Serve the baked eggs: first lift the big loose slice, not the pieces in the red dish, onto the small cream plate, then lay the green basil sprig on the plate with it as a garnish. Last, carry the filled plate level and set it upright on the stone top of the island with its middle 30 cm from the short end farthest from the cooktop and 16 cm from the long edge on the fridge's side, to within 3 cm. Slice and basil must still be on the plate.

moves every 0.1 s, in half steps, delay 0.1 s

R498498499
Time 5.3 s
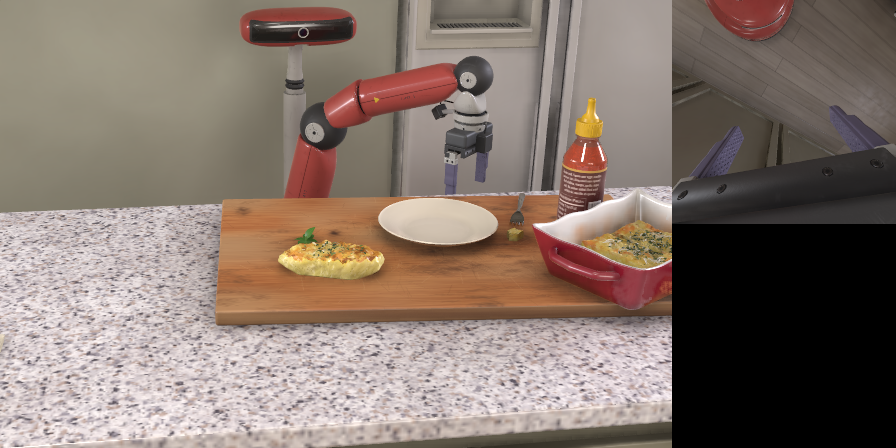C523 R564688736500600500558500581110e491666766

R498494499
R497482501e500484500
R497466501e499466502
R497452501e500456500
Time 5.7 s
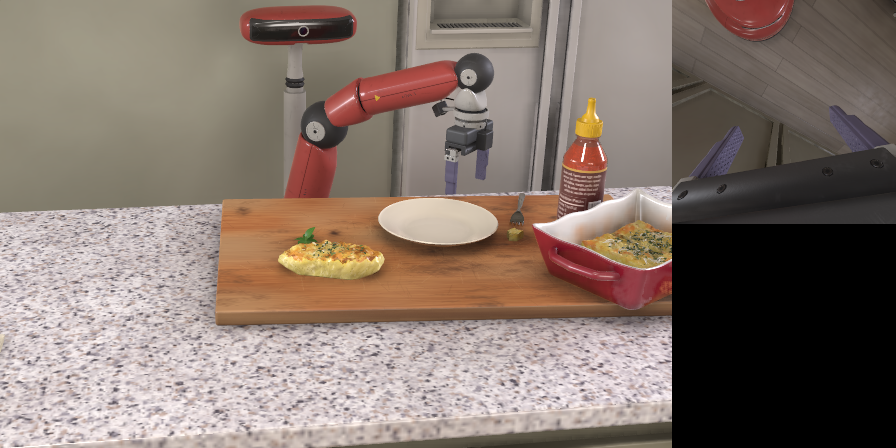C523 R564686736500600500558500581110e491665766

R498446499e505458496
R497448498e505458496
R498454499e500458500
R498458499e499456502
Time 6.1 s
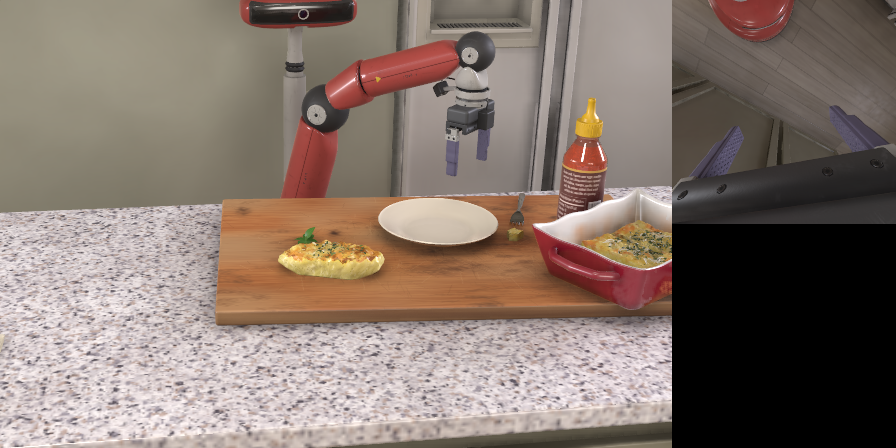C523 R564675736500600500558500581110e492656766

R497458501e499456502
R497454501e500456500
R498460499e497456501
R498474499e495460504
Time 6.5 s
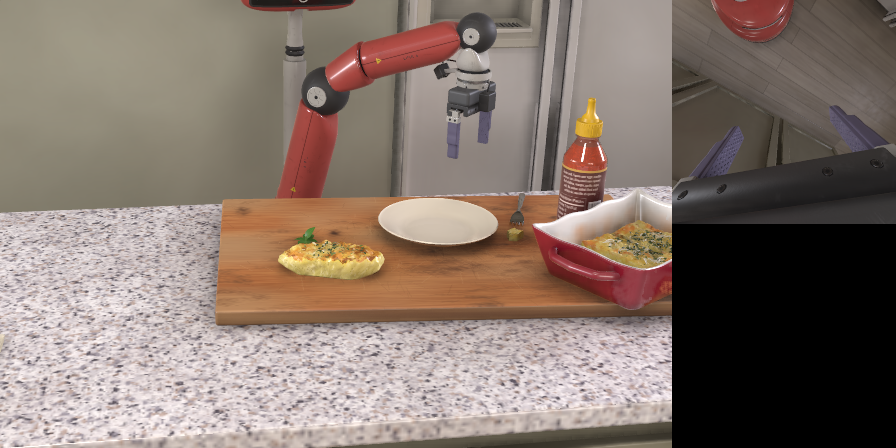C523 R564666736500600500558500581110e492647766

Re496480502
hold
hold
hold
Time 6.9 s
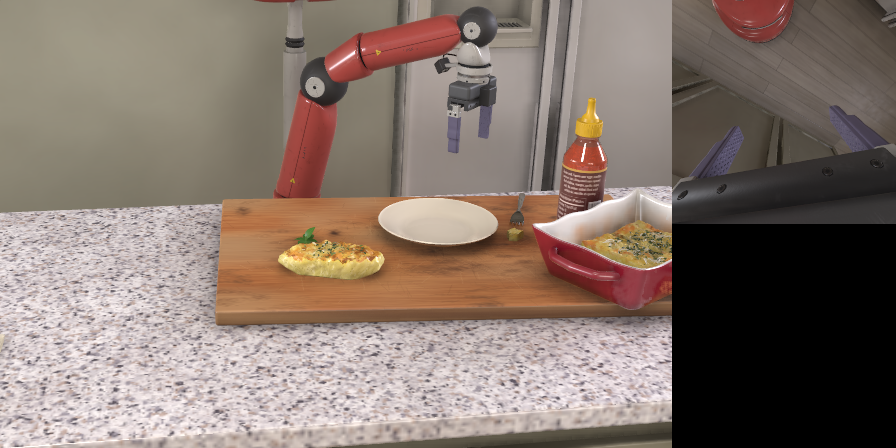C523 R564664736500600500558500581110e491642766

hold
R490482482502510489497
R480470460505520477492
R461468431512534472500
R448476409520542472495
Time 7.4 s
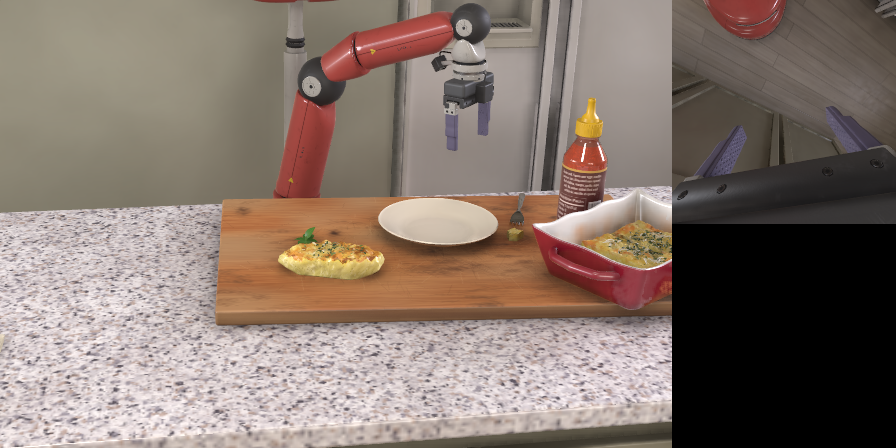C523 R563661733507600501563494577102e488641767

R441482395526550474500
R440482392529556473495
R441482390533562473500
R443482391535566470496
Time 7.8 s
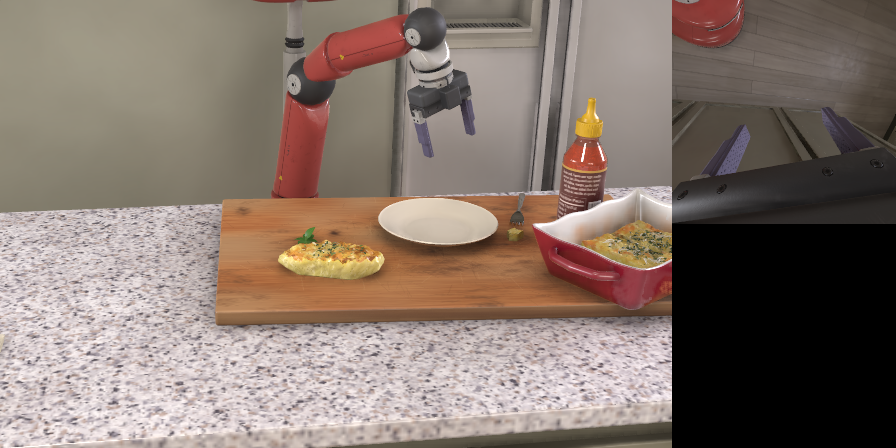C523 R552657712529595512582469548092e484641764

R447482396535568467500
R451482401533568466496
R455482406532568463500
R456482409530570462497
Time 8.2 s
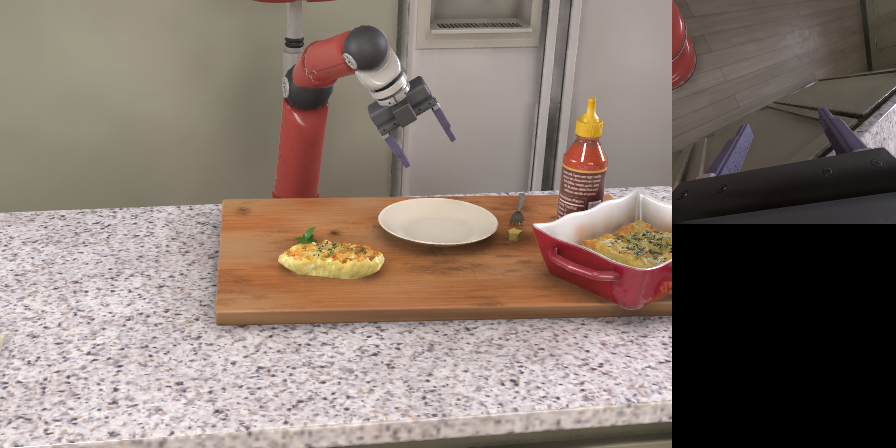C523 R541653690556582514583444496084e482642757

R456482411529570464500
R456482411529570464496
R456482409529568464500
R454482408530568462496
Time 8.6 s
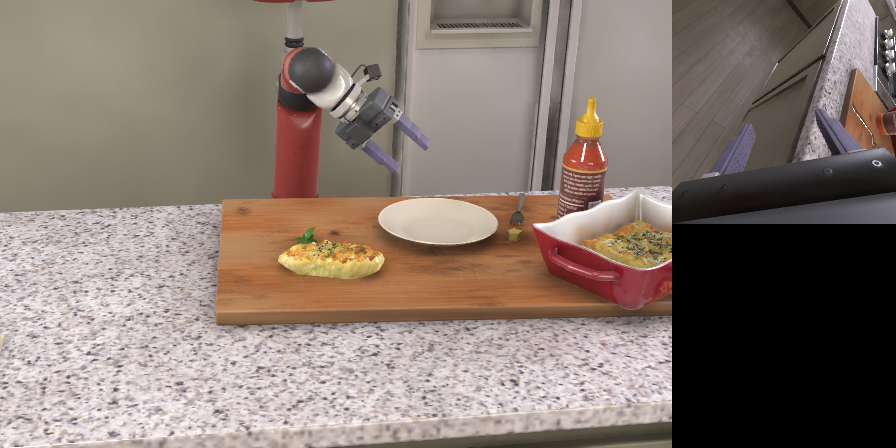C523 R532650671578562495551433446077e479642756

R450482406530568462500
R447484403531570465496
R443482399531570465500
R441482395529570464495
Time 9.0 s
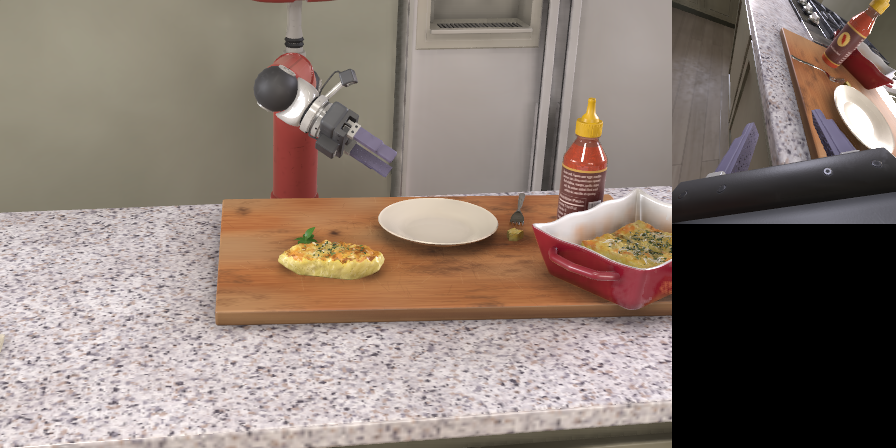C523 R521647651583545467499442419069e477642755

R433484388529570464500
R429484383528568466495
R428484382527564468500
R429484383525558471495
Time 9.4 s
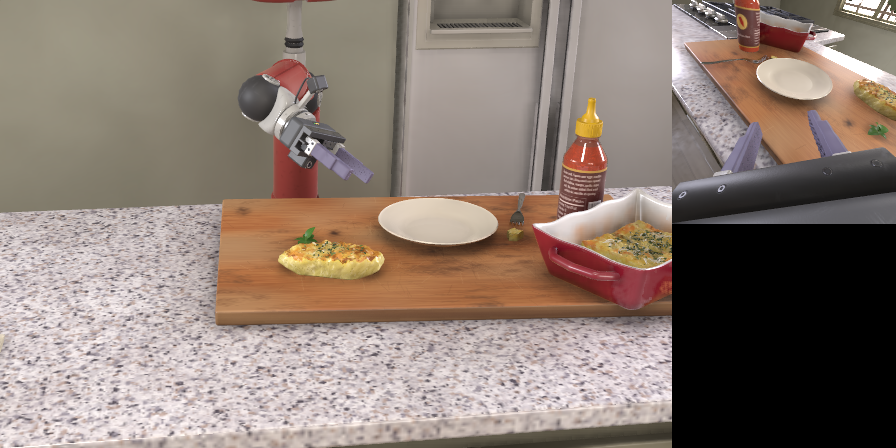C523 R507644627569536437446468422059e478644748

R429484387521552473500
R435486396518544478500
R451488420512532484500
R466492446508522491500
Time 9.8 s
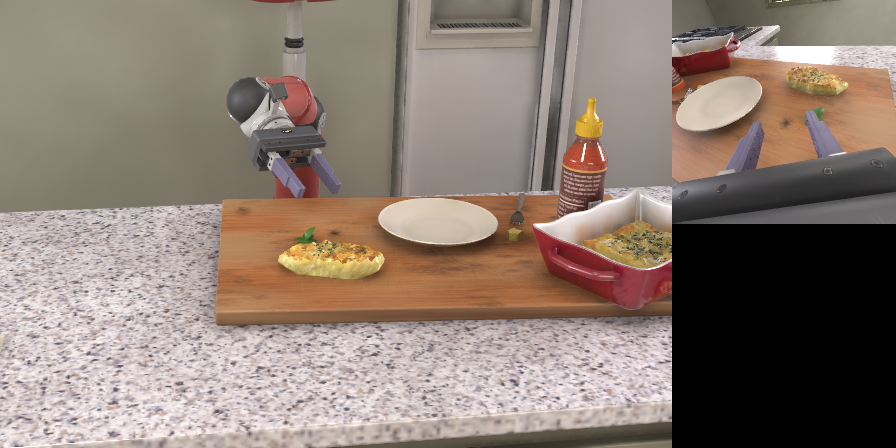C523 R493641604549536421417493445054e480652730

R483494475503512495500
R495496492501504498497
R502496501498500499497
hold
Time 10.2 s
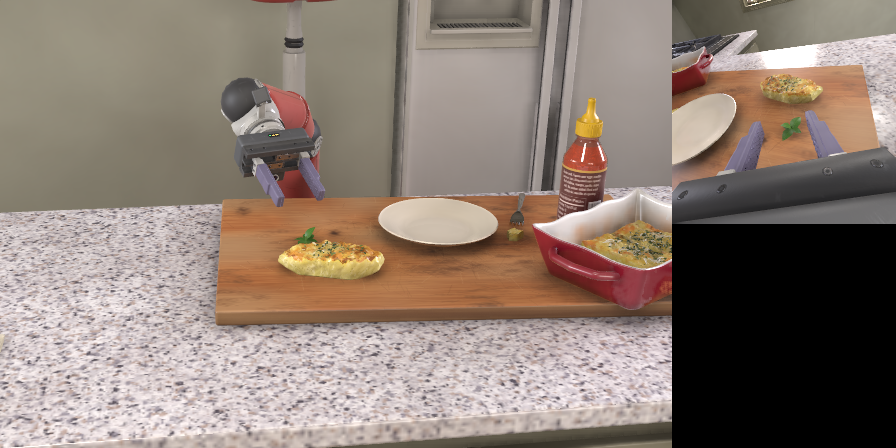C523 R488640596542538418411499454053e479657721

hold
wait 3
R498498503
R499496506
hold
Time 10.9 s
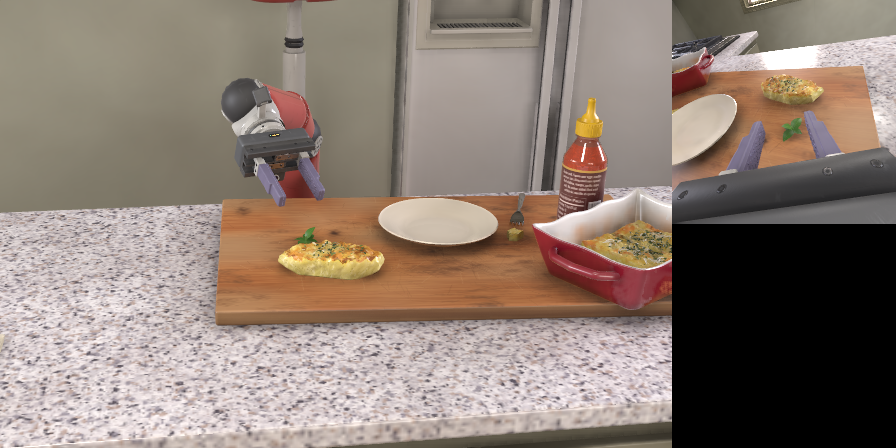C523 R488640596543537418411499454051e479657721

hold
R499498502
hold
R499500502500500500493
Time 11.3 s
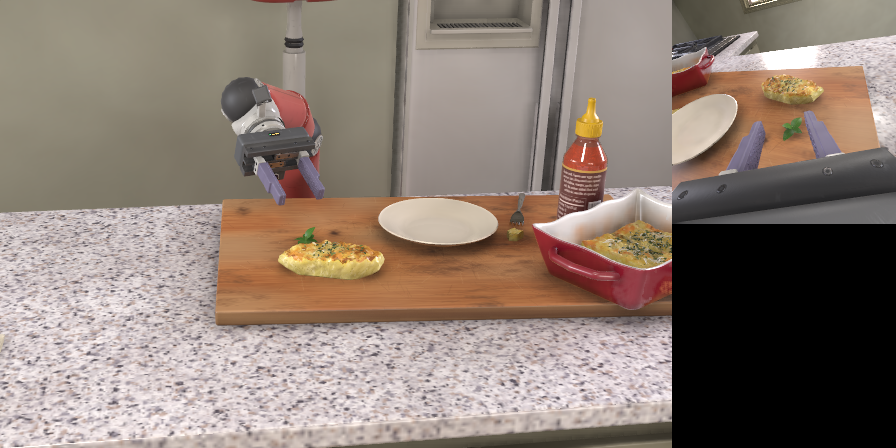C523 R488640596543537418411499454051e479657721

R504508493502500501500
R511520483502500501482
R515534472502498501500
R515538472502498501496
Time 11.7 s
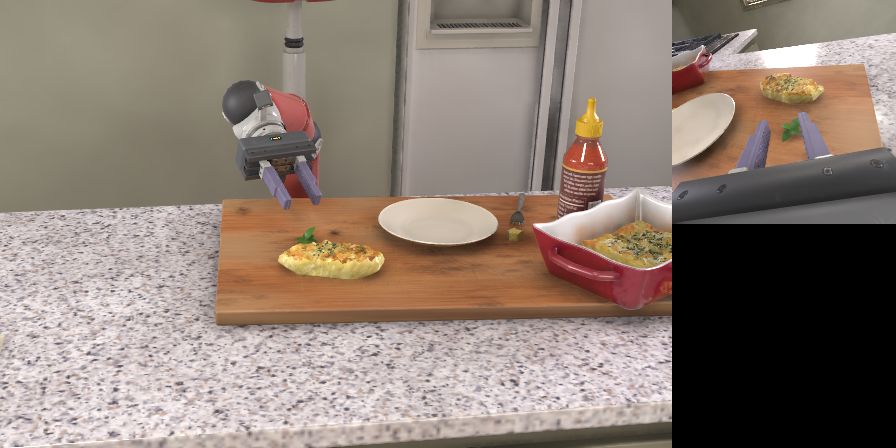C523 R489642594542538418411499454032e479658719

R511536479503498502500
R509526489504498500500
R504514498
hold
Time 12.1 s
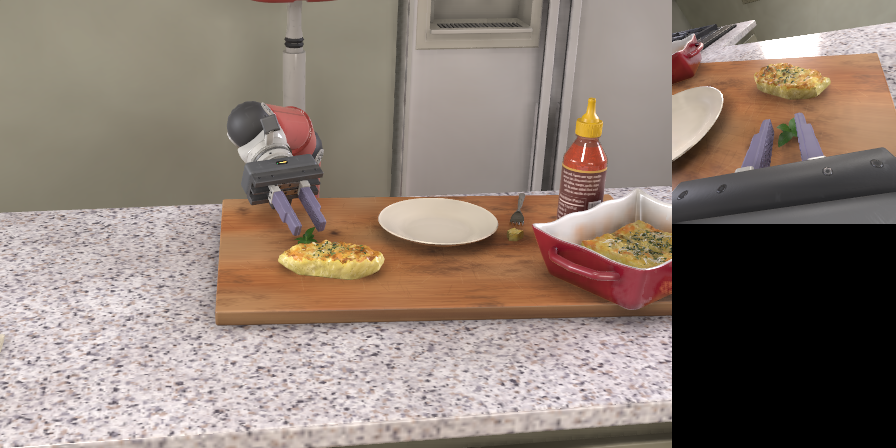C523 R492650589543541420412500452028e480661715

hold
hold
R499498502500500500497
R499498502500500500496
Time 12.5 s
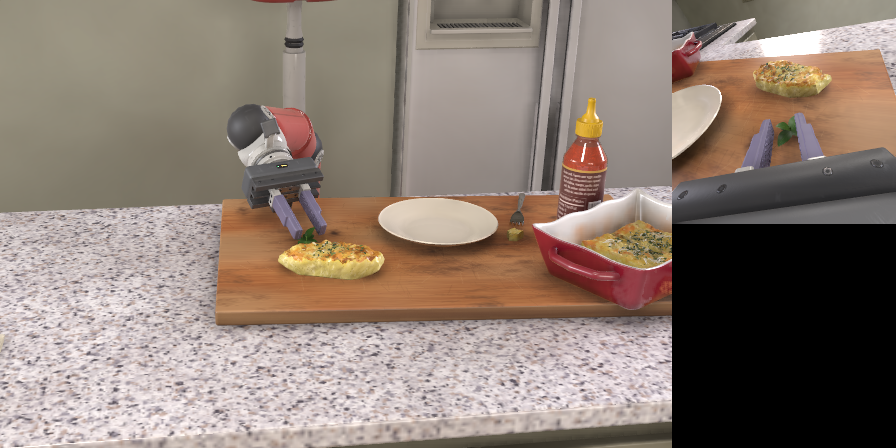C523 R492651589544541420412500452028e480661715

hold
R501496503500500500497
hold
R500498504499500502497
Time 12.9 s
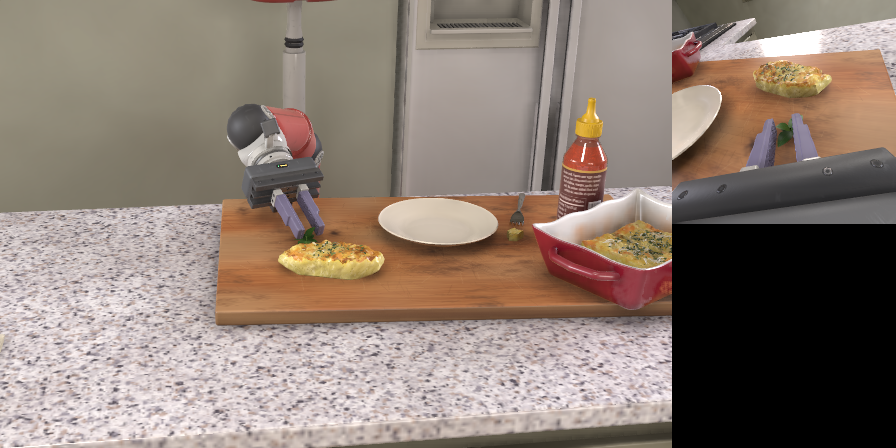C523 R492650589544541420412500452021e479662715

hold
R501498503500500500497
R499498502
R499498502500500500497
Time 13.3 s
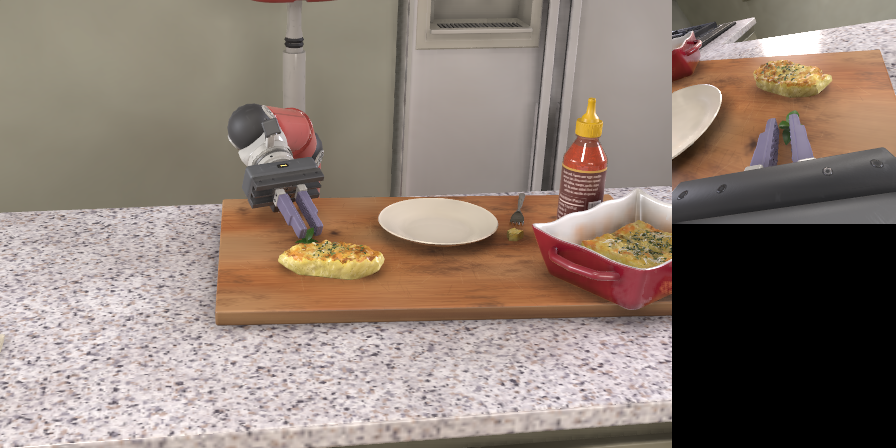C523 R492651589543541420412500452015e480662715

hold
hold
hold
hold
R485486512
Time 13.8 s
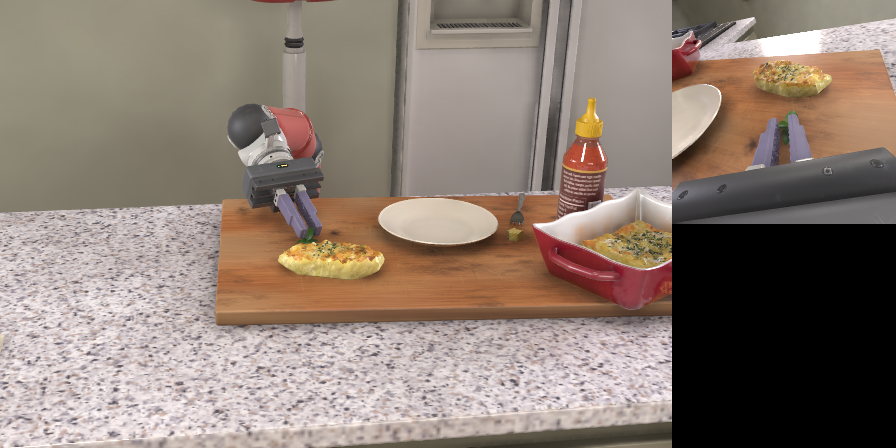C523 R492651589543541420412500452013e480662715

R471476524
R453476537
R445486546
R439494549
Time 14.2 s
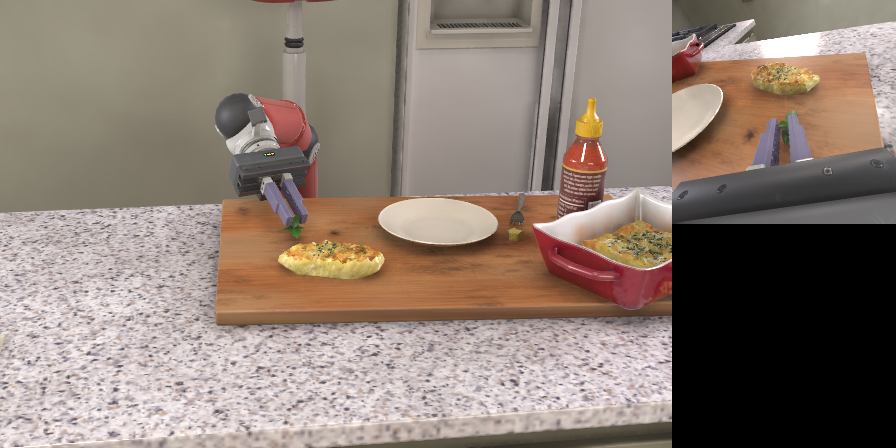C523 R485647594543541420412500452013e478659718

R438498551
R441504546
R446508542
R459514531
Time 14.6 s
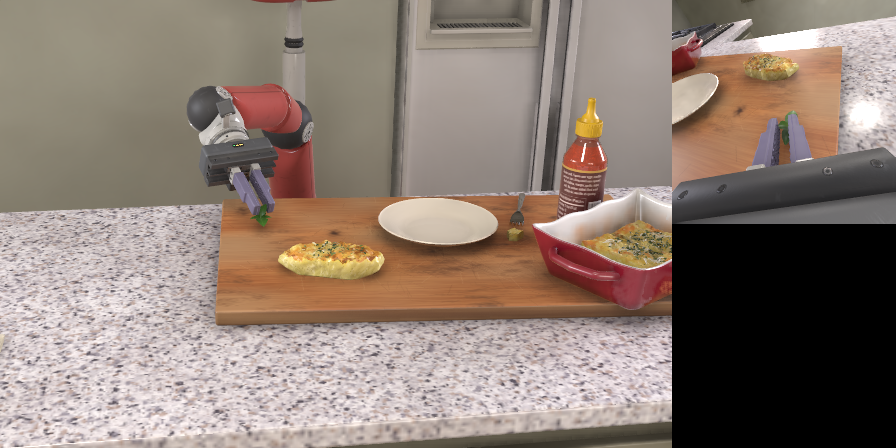C523 R472648603543541420412500452013e474653728

R472516523500500500512
R487510513
R496502507
hold
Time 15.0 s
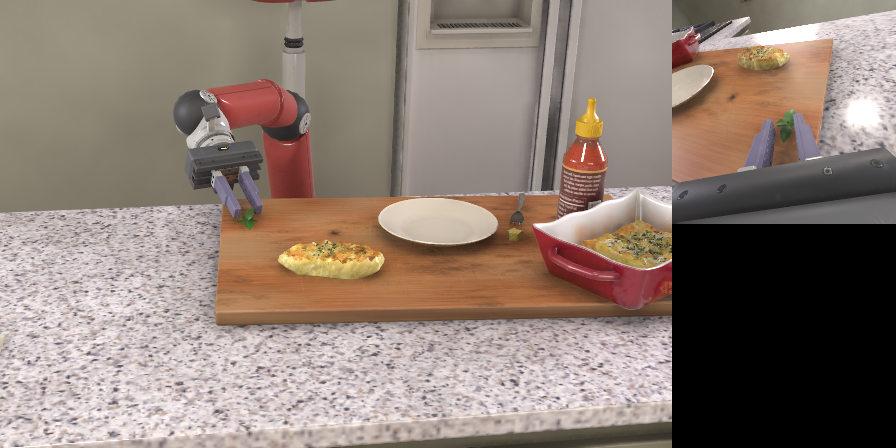C523 R467650607544541420412500452025e473650732

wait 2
R501476494501500498506
R509456482499502497528
R527456460497508489500
R548466442497514479535
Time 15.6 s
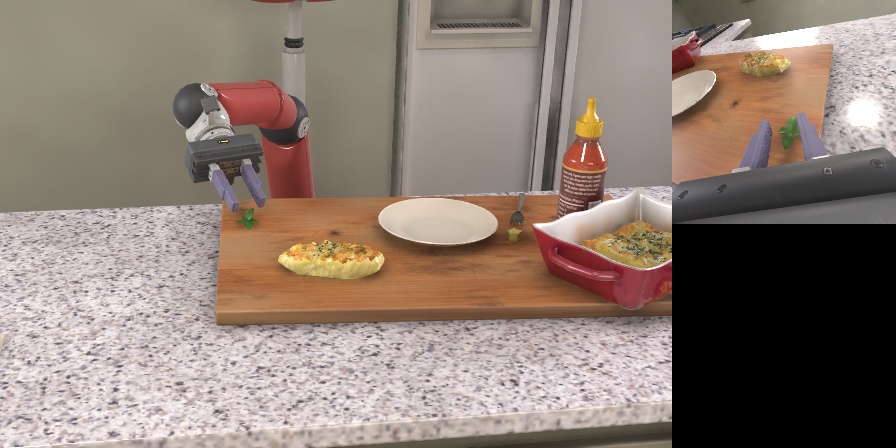C523 R468646605543541420412501453040e472652729

R561478429494516472500
R562486428492518471531
R562492428493518470500
R561492429494518472519
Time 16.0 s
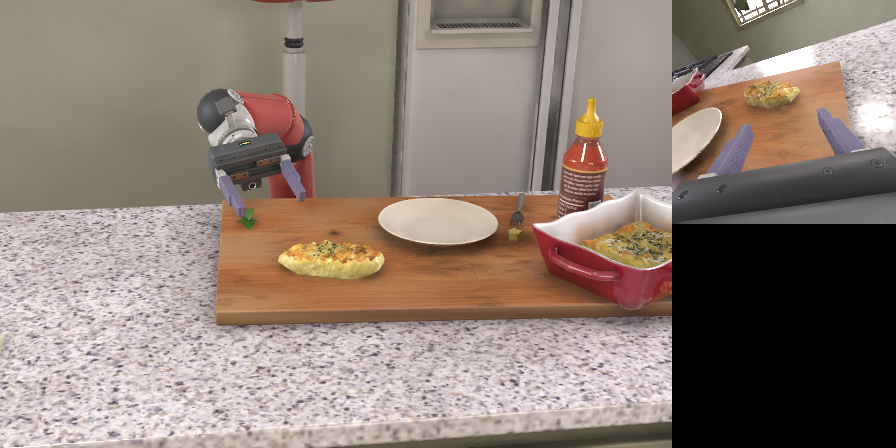C523 R479641591541531414409515462089e475658720

R547496433491518476500
R535498437489516479500
R517502447489514484500
R504504455490512489500
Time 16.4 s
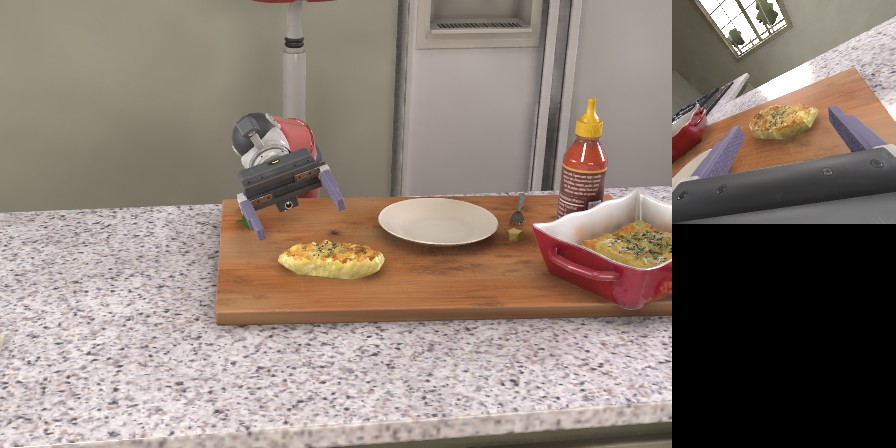C523 R490641577534520408409529472108e480667709

R499504464491510492500
R497504470492508495500
R499502483493504496500
hold
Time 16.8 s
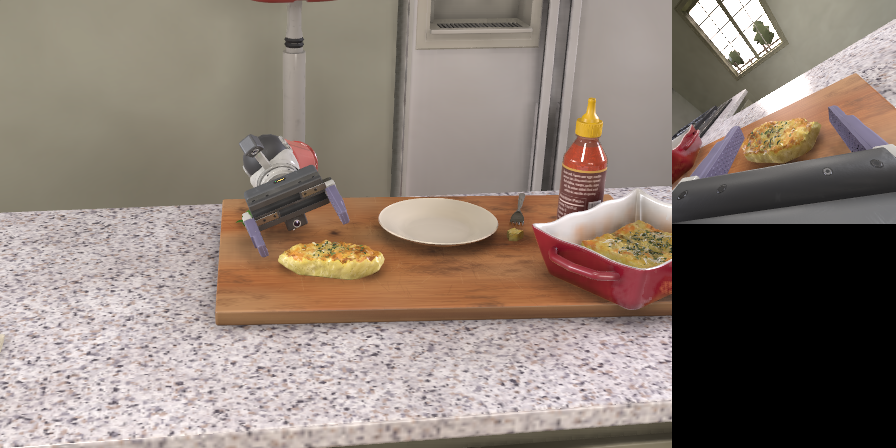C523 R490643568528512405409534477108e479675702

hold
R500496504
hold
hold
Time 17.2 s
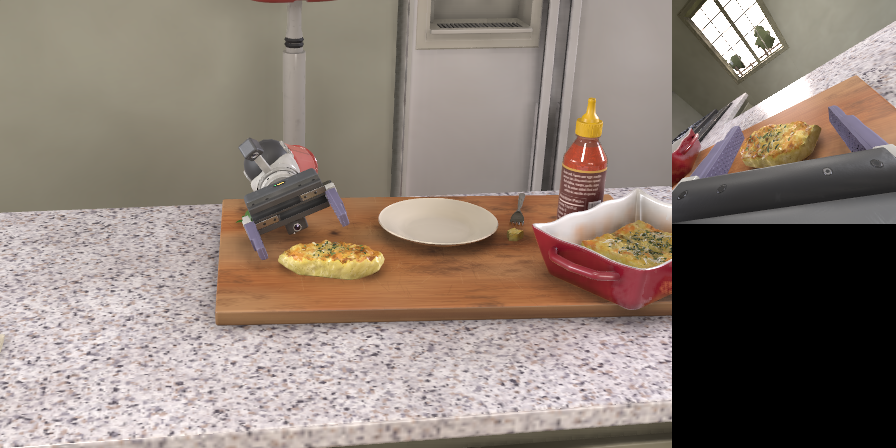C523 R490643567528510404409534477108e479675701

R508498503
R515498502
R520498505501500503500
R520498510501498503500
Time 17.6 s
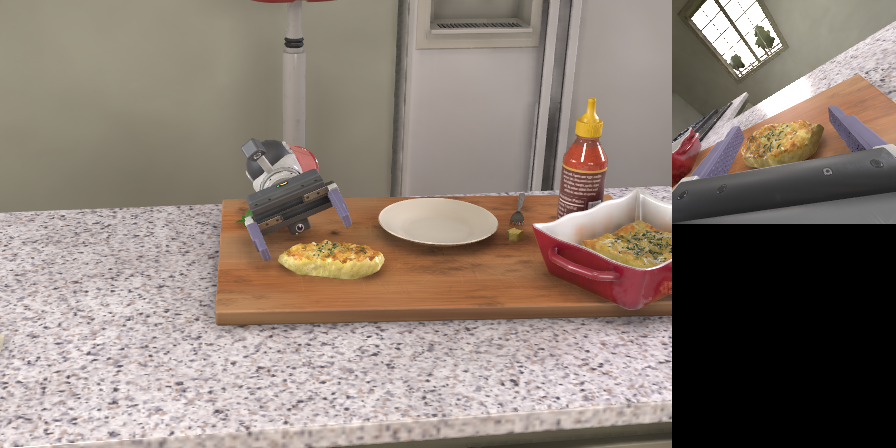C523 R492643567528510404409534477108e480676701

R517500515502494504500
R514500518502492504500
R514502518503492507500
R515502521503492507500
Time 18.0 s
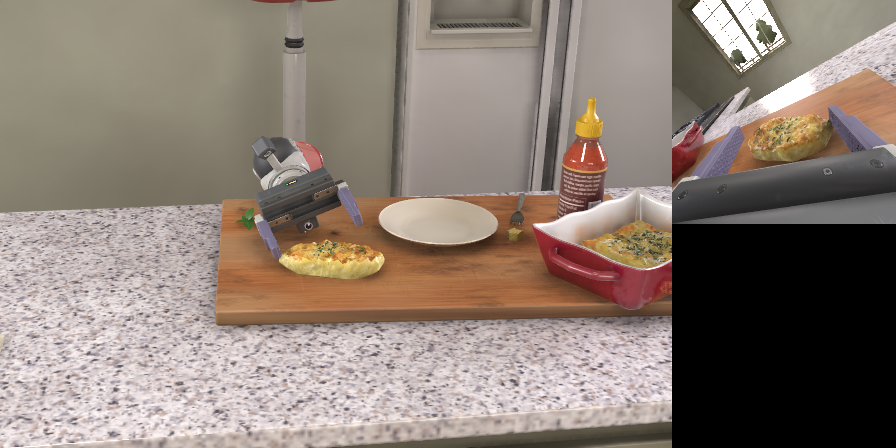C523 R495643569531512406409532475108e482674703

R514502523505492508500
R515502528505490508500
R516502531505490508500
R515502533505490508500
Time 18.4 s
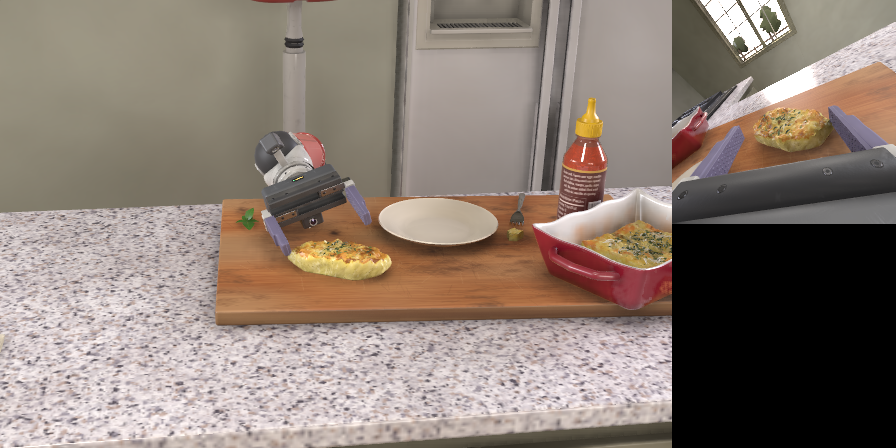C523 R499644573535517408409528470108e483670707

R517502534505490508500e512480522
R518502535505490508500
R523500535505492508500
R523498535505492508500
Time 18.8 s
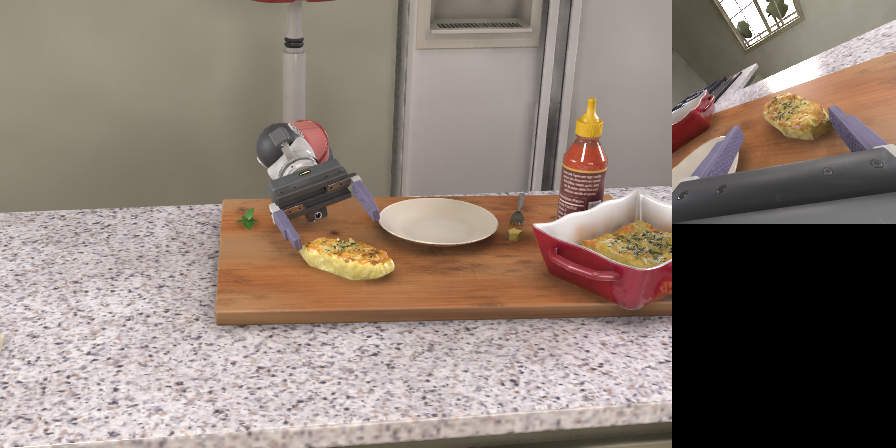C523 R502645579541522411410524464108e485664712

R525500535506494506500
R523500531504494505500
R515500521502496504500
hold
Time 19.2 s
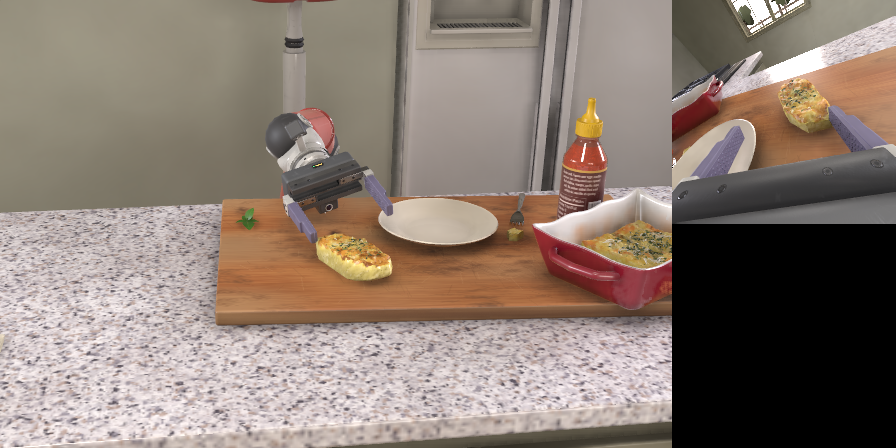C523 R507645586544526414411521461108e487660718

hold
hold
R485498490498506503494
R472498478497510508487
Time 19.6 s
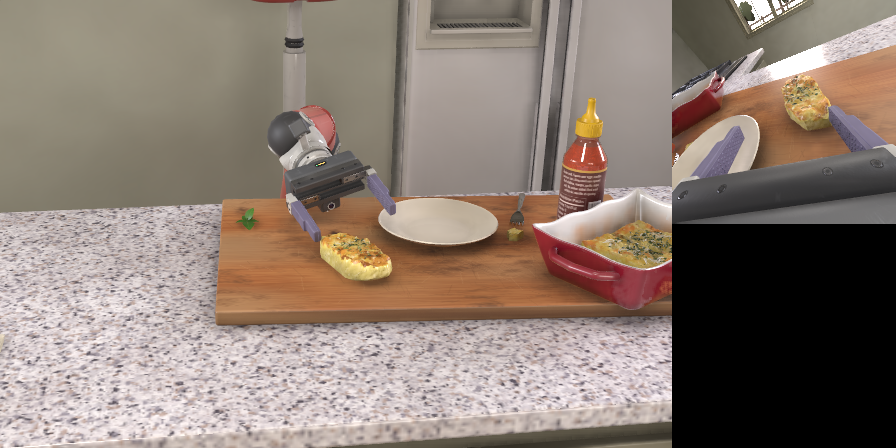C523 R508645587544527414410520460108e488660719

R471502470496512510500
R480502471495510511495
R493502474495508511500
R499504476495508511495
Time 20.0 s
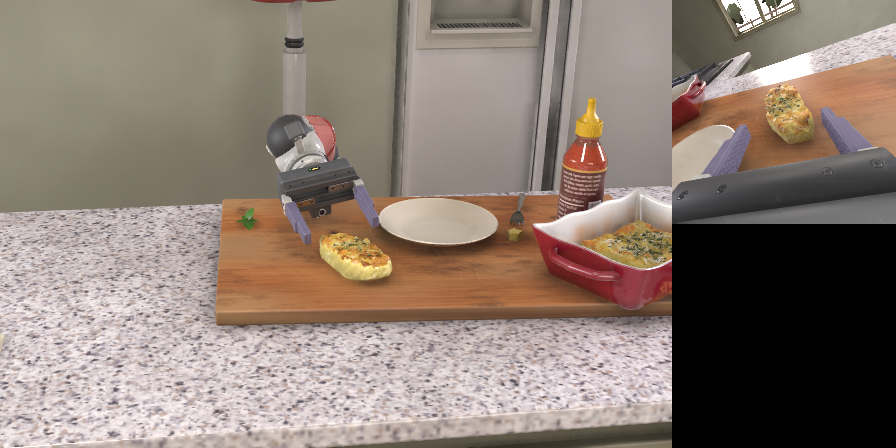C523 R503646580535528411406512467090e487664713

R505504477495506511500
R507502478495506511495
R504502479495506511500
R503504483496504510500
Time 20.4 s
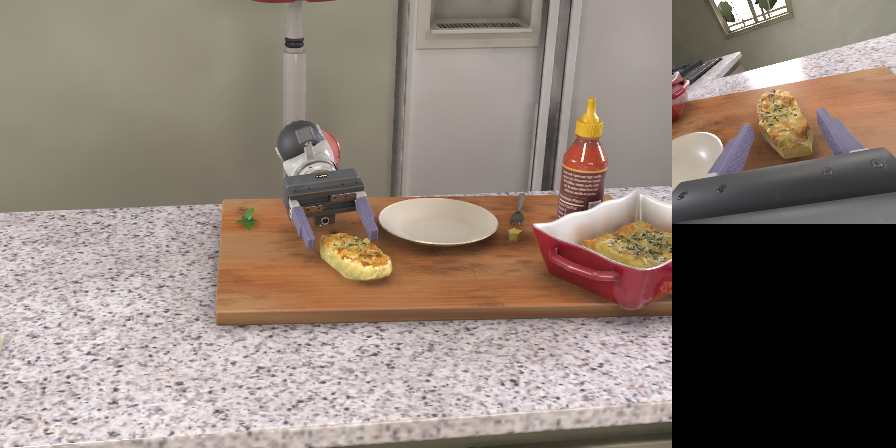C523 R504648575529528408404504471080e488670707

R501502491497502505500
hold
R501496503
hold
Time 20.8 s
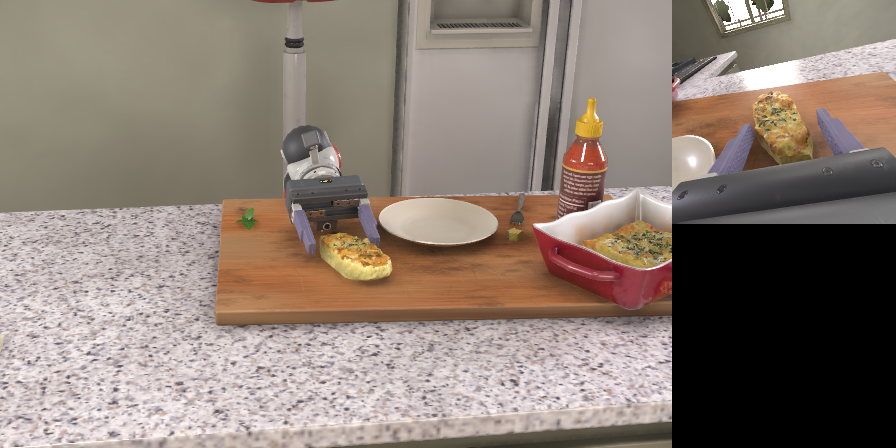C523 R504648573526528408404500473080e487674703

hold
R500498504500500500497
hold
R500498504500500500497
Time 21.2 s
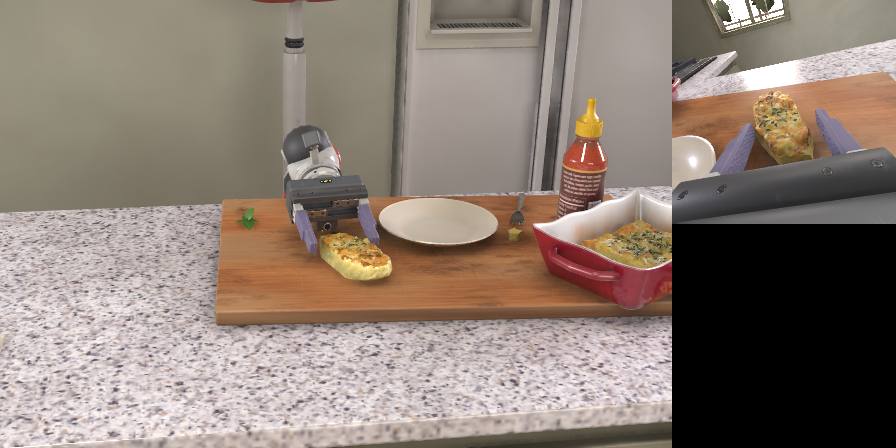C523 R504648573526528408404500473077e487674703

R499498502
R499498502500500500497
hold
R500496504500500500497
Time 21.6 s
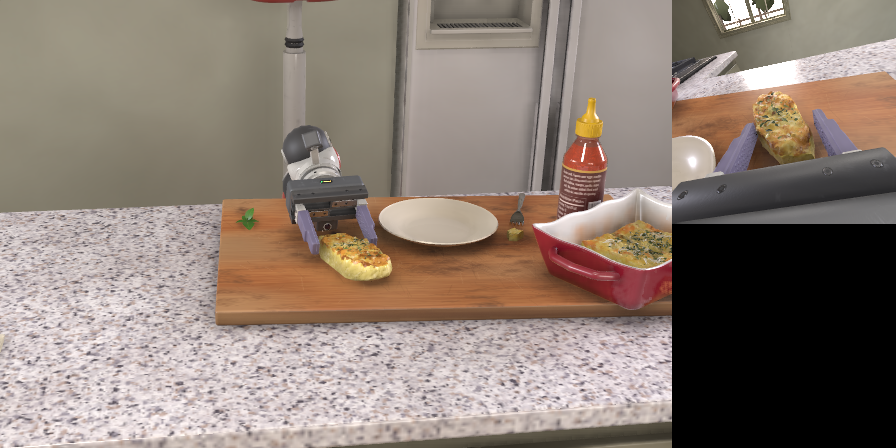C523 R504648572526528408404500473071e486675702

hold
R498498503499500502497
hold
R500496504500500500497
